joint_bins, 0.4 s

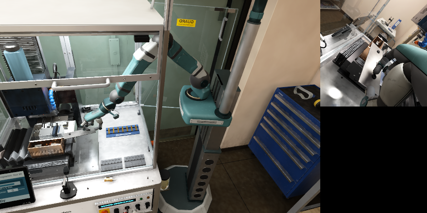R joints -21 40 106 -14 5, 637 241 1164, 16 12 -98, 94 28 18, 17, tips 16 25 107, 19 68 108, 7 45 63. Torso joints 901. Base. Camera 323 1013 1958, -4 -79 -62, -100 0 7

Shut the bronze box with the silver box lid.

127 166 49 169 146 4 128 128 128 128 128 128 128 128 128 128 128 128 128
